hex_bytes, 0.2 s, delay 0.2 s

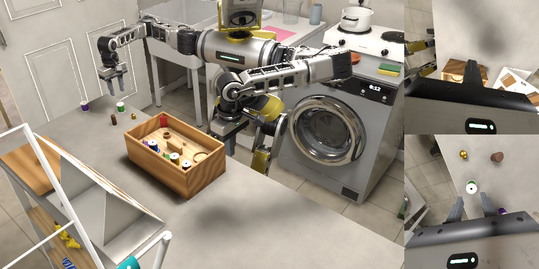R -402 744 1348, 0 100 0, -69 0 -72, 39. L 50 650 793, 0 100 0, -69 0 -72, 0. Base. Camera 852, -3 59 80, 100 5 0

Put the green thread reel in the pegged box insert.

7FF8028AD800800800A4B800800800800800800FFE800800800
